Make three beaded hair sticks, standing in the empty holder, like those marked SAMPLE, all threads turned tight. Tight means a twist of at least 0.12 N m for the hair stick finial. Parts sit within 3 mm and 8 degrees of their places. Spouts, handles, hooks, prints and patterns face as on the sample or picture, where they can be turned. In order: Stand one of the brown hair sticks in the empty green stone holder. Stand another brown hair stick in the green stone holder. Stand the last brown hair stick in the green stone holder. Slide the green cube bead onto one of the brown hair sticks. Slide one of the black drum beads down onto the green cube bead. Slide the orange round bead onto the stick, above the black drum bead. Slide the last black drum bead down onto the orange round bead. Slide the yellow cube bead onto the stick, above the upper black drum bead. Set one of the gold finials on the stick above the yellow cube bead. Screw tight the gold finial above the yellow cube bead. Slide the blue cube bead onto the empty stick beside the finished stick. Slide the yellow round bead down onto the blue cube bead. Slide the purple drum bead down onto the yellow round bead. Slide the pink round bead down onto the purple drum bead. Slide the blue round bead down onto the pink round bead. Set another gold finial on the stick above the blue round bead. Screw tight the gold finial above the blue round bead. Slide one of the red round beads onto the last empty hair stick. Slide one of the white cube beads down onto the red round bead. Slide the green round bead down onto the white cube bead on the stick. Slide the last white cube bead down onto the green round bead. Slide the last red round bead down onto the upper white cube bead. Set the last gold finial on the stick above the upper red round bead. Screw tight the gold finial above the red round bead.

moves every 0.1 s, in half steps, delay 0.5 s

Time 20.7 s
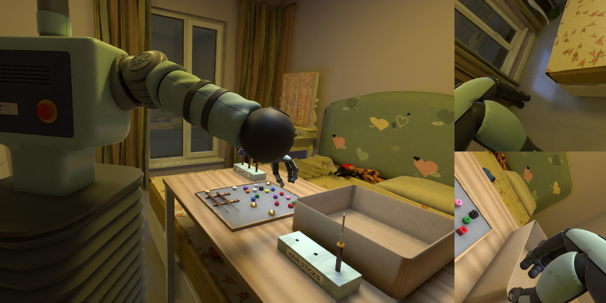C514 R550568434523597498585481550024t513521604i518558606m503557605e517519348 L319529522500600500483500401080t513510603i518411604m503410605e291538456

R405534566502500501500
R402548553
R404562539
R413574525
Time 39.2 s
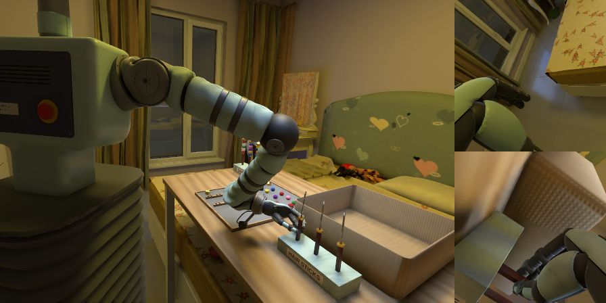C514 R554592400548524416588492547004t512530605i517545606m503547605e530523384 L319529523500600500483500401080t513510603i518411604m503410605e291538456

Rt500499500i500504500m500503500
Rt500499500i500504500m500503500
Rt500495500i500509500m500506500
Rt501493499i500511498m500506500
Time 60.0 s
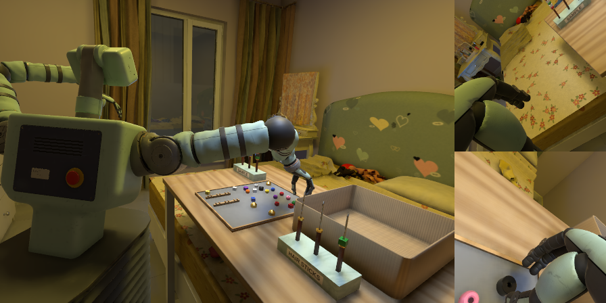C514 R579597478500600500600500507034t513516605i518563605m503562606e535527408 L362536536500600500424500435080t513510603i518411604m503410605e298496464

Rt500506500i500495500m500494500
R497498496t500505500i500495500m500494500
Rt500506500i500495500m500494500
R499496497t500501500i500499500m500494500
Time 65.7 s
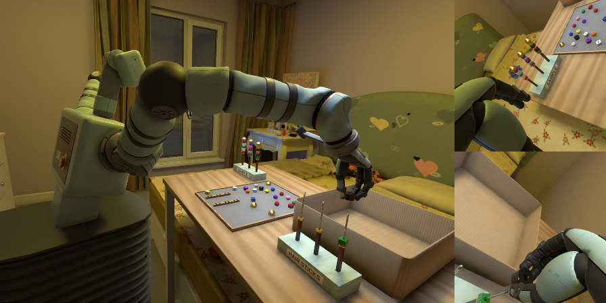C514 R569552371500600500597500524016t514526605i518555605m503553605e475502351 L440535564500600500400500496080t513510603i518411604m503410605e346496547

R497526496
R497520501
R497524501t500511496
R497532501
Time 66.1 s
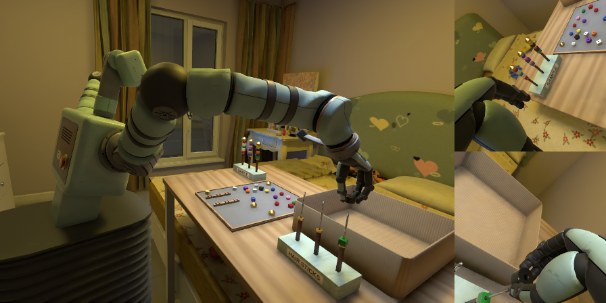C514 R570554370500600500597500524016t514526605i518555605m503553605e475503351 L440536564500600500400500496080t513510603i518411604m503410605e346496546

R497542501
R497548501
R495544502
R495532502t500508498i500495499m500497499
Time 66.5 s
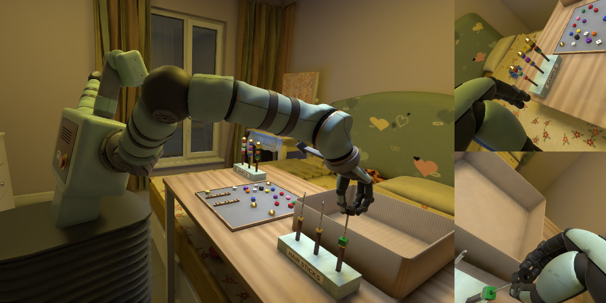C514 R570560369500600500597500524016t514526605i518555605m503553605e476504351 L440535564500600500400500496080t513510603i518411604m503410605e346496546

R497516501t500503500i500498500m500499500
R498506499t500499500i500501500m500501500
Rt500499500i500501500m500501500
Rt500499500i500502500m500502500
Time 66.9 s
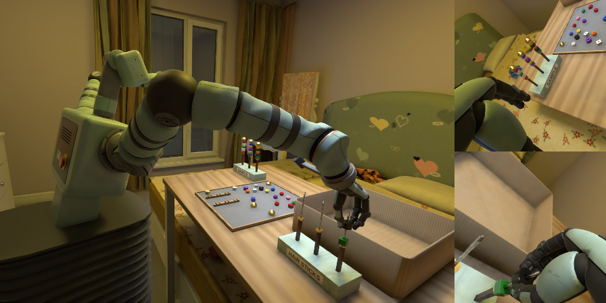C514 R570570370500600500597500524015t513526604i518555605m503553605e478506351 L440535564500600500400500496080t513510603i518411604m503410605e346496546

Rt500498500i500503500m500503500
Rt500494500i500506500m500507500
Rt500493500i500506500m500507500
Ri500503500
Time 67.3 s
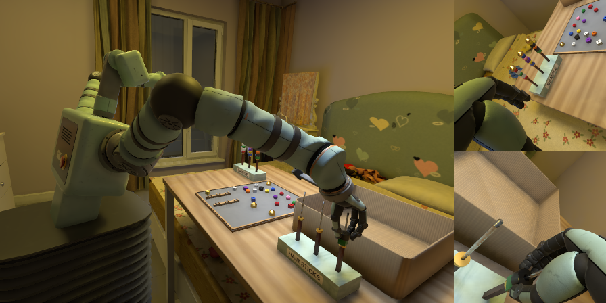C514 R570576370500600500597500524017t513524605i518555605m503554606e479507351 L440535564500600500400500496080t513510603i518411604m503410605e346496546

hold
hold
hold
R496480500499500502500
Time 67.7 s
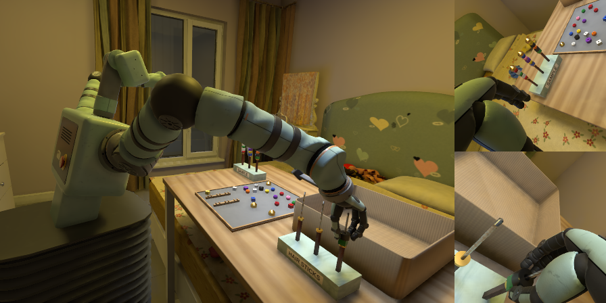C514 R570576370500600500597500524024t513522605i518559605m503557606e479507351 L440536564500600500400500496080t513510603i518411604m503410605e346496546

R496460500
R498436499
R498420499t500501500i500499500m500499500
R500430504
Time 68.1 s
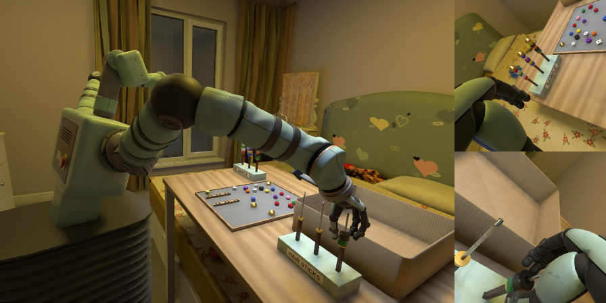C514 R570576370500600500597500524033t513517605i518562605m503562606e479507351 L440535564500600500400500496080t513510603i518411604m503410605e346496546

R506450516
R517474543500492500500
R528490571500482500500
R533506598500468500500
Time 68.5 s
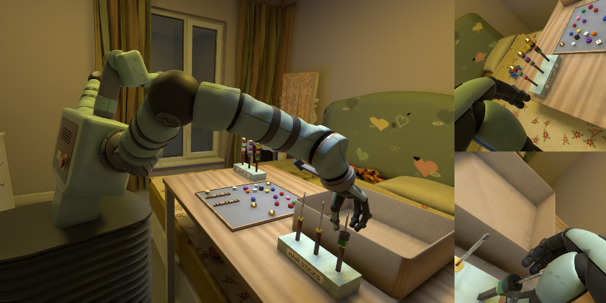C514 R570568370499600500597501524033t513517605i518562605m503562606e478505351 L440535564500600500400500496080t513510603i518411604m503410605e346496546

R530514614501456498500
R520520620501446498500
R512524623503440499500
R503526623503434499500
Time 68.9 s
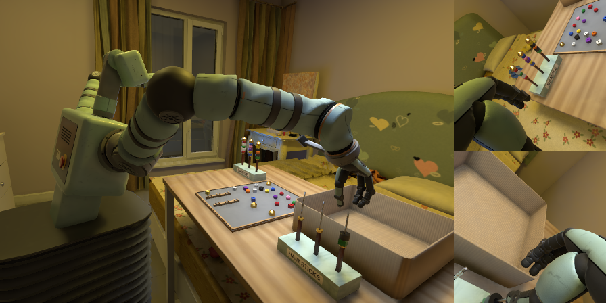C514 R572557375499600500596501526031t513517605i518561605m503561606e479505352 L440535564500600500400500496080t513510603i518411604m503410605e346496546

R495528622501430498500
R485532621500426500500
R476532617502426501500
R468532615503426499500
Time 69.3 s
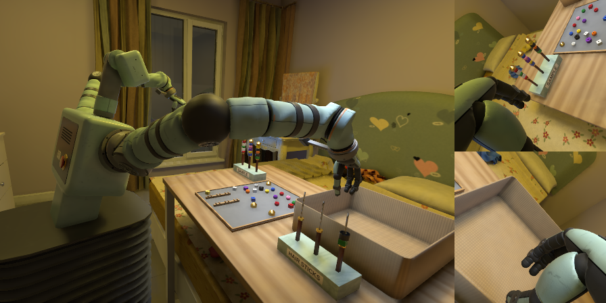C514 R579561399499600499583501555031t513517605i518561605m503561606e493516356 L441536564500600500400500496080t513510603i518411604m503410605e346496546

R460532612501424498500
R450534609500424500500
R443534606500426500500
R434534602500428500500e513524604
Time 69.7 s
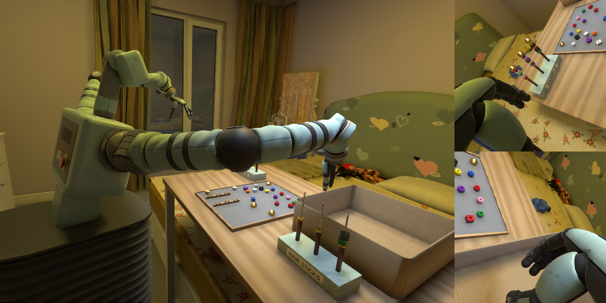C514 R579568426499600499543501590031t513517605i518561605m503561606e508531369 L440535564500600500400500496080t513510603i518411604m503410605e346496546

R427534598502428501500e504518604
R421532593502432501500
R415534586500438500500
R410534579500446500500e486536577
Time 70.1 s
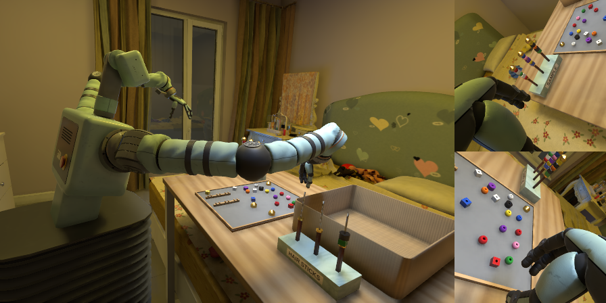C514 R571576451500600500486500599031t513517605i518561605m503561606e517542390 L440535564500600500400500496080t513510603i518411604m503410605e346496546

R405534574500452500500e484538567
R408532563500464500500
R416528551500476500500
R437522534502488501500
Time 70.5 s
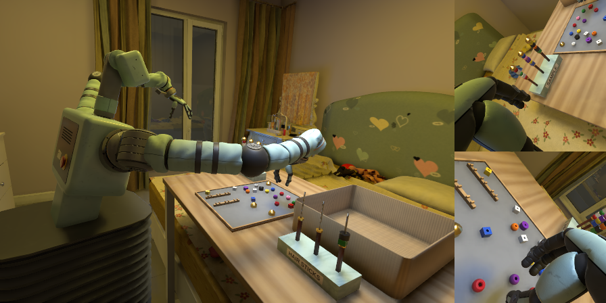C514 R556584474499600500436500577031t513517605i518561605m503561606e518547411 L440535564500600500400500496080t513510603i518411604m503410605e346496546

R463516518
R482506505
hold
hold
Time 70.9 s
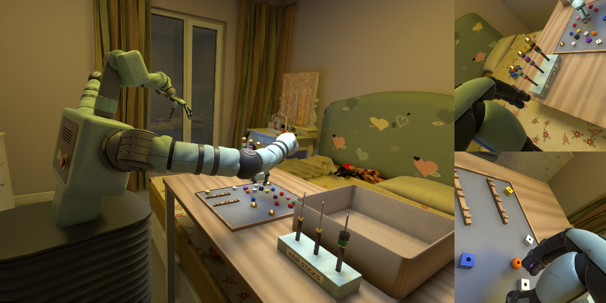C514 R536593491500600499413500549031t513517605i518561605m503561606e516554424 L440536565500600500400500496080t513510603i518411604m503410605e346496546

hold
hold
R500498496
hold
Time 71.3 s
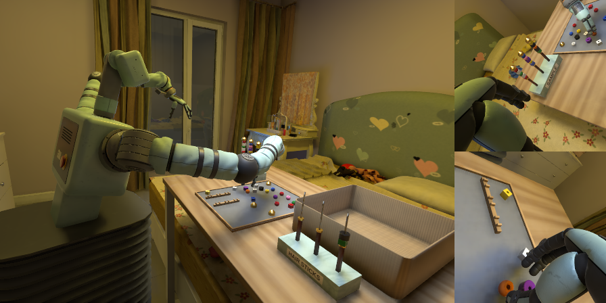C514 R527597496500600500410500544031t513517605i518561605m503561606e514558425 L440536564500600500400500496080t513510603i518411604m503410605e346496546

hold
R499496497
hold
hold
R499506497
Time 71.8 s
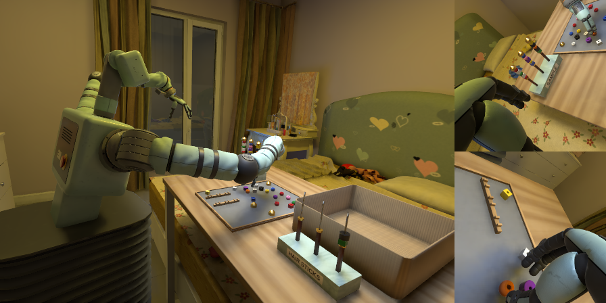C514 R527597496500600500410500544031t513517605i518561605m503561606e514558425 L440536564500600500400500496080t513510603i518411604m503410605e346496546

R501516498
R501524498
R501530498t500503500i500497500m500496500
R499524497t500505500i500495500m500494500
R496512498i500495500m500494500
Rt500505500i500495500m500494500
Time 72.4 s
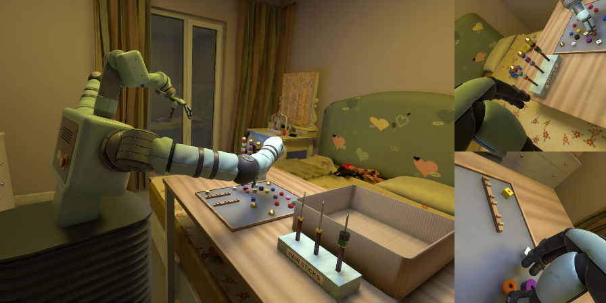C514 R527598496500600500410500544031t513517605i518561605m503561606e514558425 L440536564500600500400500496080t513510603i518411604m503410605e346496546

R499498497t500504500i500495500m500494500
Rt499504500i500495500m500494500
Rt499504500i500494500m500494500
R499496497t499500500i500498500
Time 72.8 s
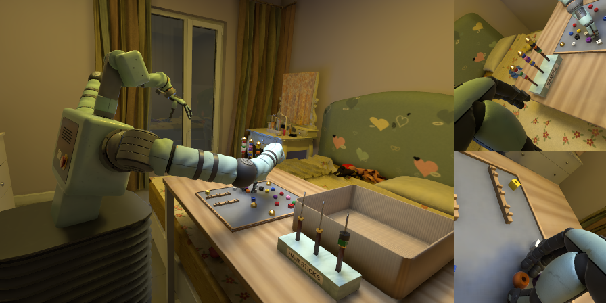C514 R528604496500600500410500544024t513521605i518558605m503557606e513561426 L440536565500600500400500496080t513510603i518411604m503410605e346496546

R499484497t501505499i499497499m500498499
R499468497499502497500t501510497i499496498m501498498
R498442495499504497500t501512497i499495498
R500420491500512500500t501510497i500495498
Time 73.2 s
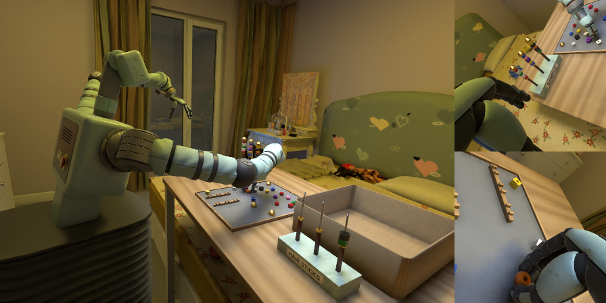C514 R528605496500600500410500544015t513524605i518553606m503551606e513562426 L440536564500600500400500496080t513510603i518411604m503410605e346496546

R506404478502534501500i500494498m500497498
R511398463502558501500m500496498
R514406451500568500500t500510497i500493498
R515420445499572502500
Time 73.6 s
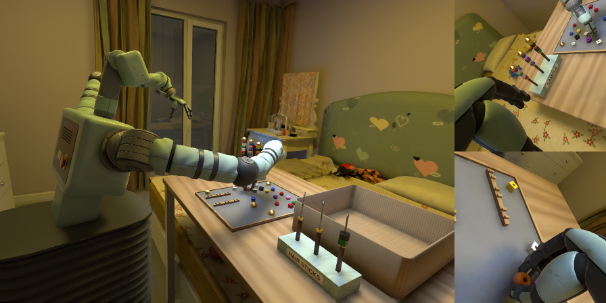C514 R528600496501600499411501545013t513525605i517551605m503550606e514560425 L440536565500600500400500496080t513510603i518411604m503410605e346496546

R516434443501574503500
R518442444502572501500e490450409
R518448442500572500500
R518452438500574500500
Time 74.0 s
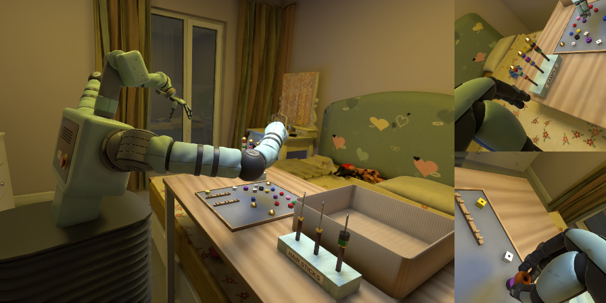C514 R530579490501600500429501571012t513526604i518552605m503550605e518551414 L440536565500600500400500496080t513510603i518411604m503410605e346496546

R519456436500572500500
R522458435500572500500
R522462431500572500500
R524466427500574500500
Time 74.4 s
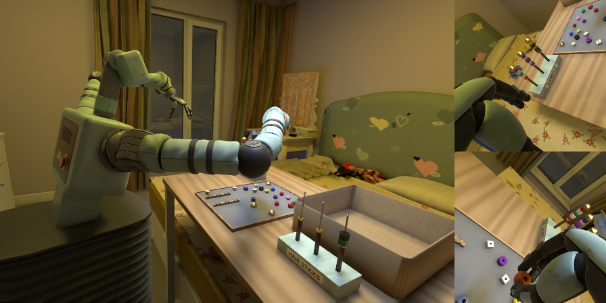C514 R534565478501600500478500598012t513526604i518551605m503550605e517541392 L440535564500600500400500496080t513510603i518411604m503410605e346496546

R525466419500574500500
R529466412500572500500
R532468400500562500500
R534472390500550500500
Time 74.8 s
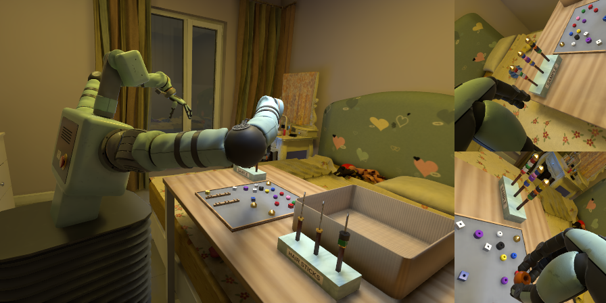C514 R538556464501600500533500594012t513526604i518551605m503550605e510529375 L440535564500600500400500496080t513510603i518411604m503410605e346496546

R536476387499528502500
R537480385499510502500t502510497i499493498
R537486385e447480466
R537492385e457492473
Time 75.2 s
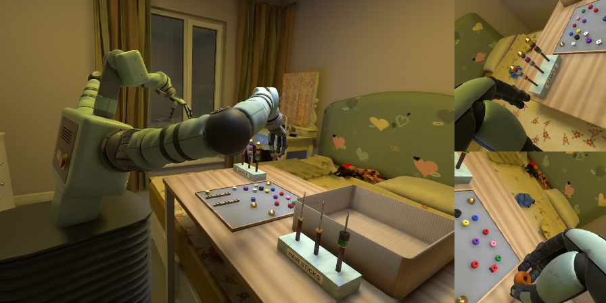C514 R545550445501600500578499563012t513526604i518551605m503550605e501520363 L440536564500600500400500496080t513510603i518411604m503410605e346496546

R539496386e466496479
R539502386e476500484
R537508385e486506487
R536512387
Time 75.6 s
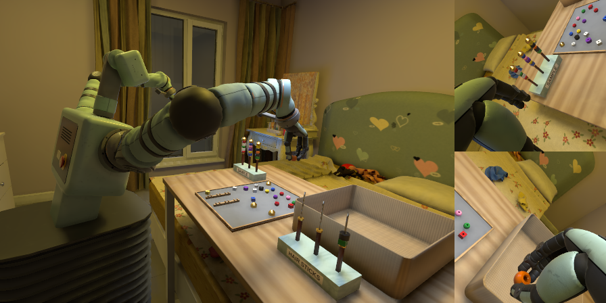C514 R553545420500600500588500547012t513526604i518551605m503550605e486512353 L440535564500600500400500496080t513510603i518411604m503410605e346496546

R533516398
R529520412
R518518438
R509514467
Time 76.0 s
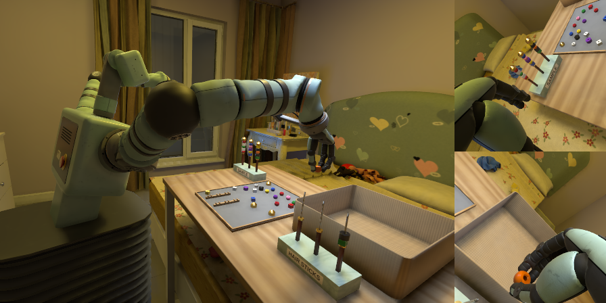C514 R562546394500600501588500547012t514526604i518552605m503550605e478510348 L440535564500600500400500496080t513510603i518411604m503410605e346496546

R502504487499500497500
hold
Rt500510497m500497499
R497496501
